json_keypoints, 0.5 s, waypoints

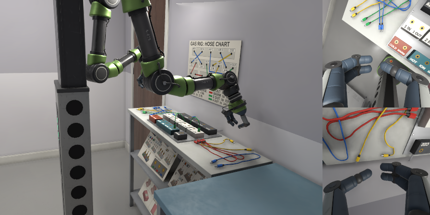R 612 -231 965, 30 22 -93, -13 97 19, 16, tips 0 -17 130, 12 16 130, -12 16 131. L 356 339 1062, 0 30 -95, 46 -85 -27, 16, tips 0 17 129, 12 -16 131, -12 -16 131. Base. Camera -215 -1118 1334, 41 88 -24, 91 -42 3
{"right": {"points": [575.9, -257.2, 1076.5, 614.3, -248.7, 961.7, 609.5, -213.4, 968.4], "thumb": [0.0, -17.3, 130.0], "index": [11.5, 16.1, 130.4], "middle": [-11.5, 15.9, 130.7]}, "left": {"points": [355.7, 302.5, 1176.5, 364.5, 323.8, 1057.4, 348.0, 353.9, 1066.9], "thumb": [0.0, 16.8, 129.4], "index": [11.5, -15.9, 130.7], "middle": [-11.5, -15.9, 130.7]}, "base": [0.0, 0.0, 0.000]}

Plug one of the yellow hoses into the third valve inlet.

{"right": {"points": [573.4, -259.1, 1045.8, 632.4, -279.5, 941.7, 647.5, -247.9, 950.4], "thumb": [0.0, -17.1, 129.9], "index": [11.5, 16.5, 130.3], "middle": [-11.5, 16.7, 130.8]}, "left": {"points": [355.8, 302.9, 1176.5, 364.6, 323.9, 1057.3, 348.0, 354.3, 1066.9], "thumb": [0.0, 17.0, 129.5], "index": [11.5, -16.1, 130.5], "middle": [-11.5, -16.1, 130.5]}}
